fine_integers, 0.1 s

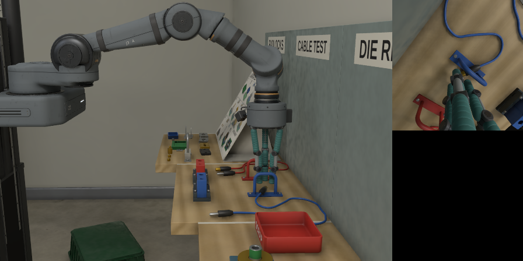R 691 -115 896, 0 -8 -100, -9 -99 8, 21. Camera 514 -1176 1252, 0 98 -21, 100 0 0
69090,-11466,89640,30542,-1327,87,2137

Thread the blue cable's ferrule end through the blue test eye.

68972,-11671,88004,30498,-1389,117,2138
